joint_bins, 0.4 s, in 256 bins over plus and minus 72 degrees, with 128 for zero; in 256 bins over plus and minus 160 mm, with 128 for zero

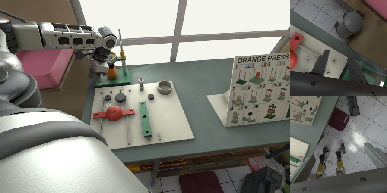R joints 124 33 -109 73 -63 99 -143, 505 -212 407, 0 0 -100, 0 -100 0, 110. L joints 71 84 -89 96 73 -99 -8, 293 543 137, -37 32 -87, 39 90 16, 41. Torso joints 468. Base. Head 41 48. Camera 99 52 539, 50 44 -74, 66 -75 0

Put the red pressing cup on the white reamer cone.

128 128 128 128 128 128 128 255 125 131 130 137 142 132 161 95 128 128 128 128 128 128
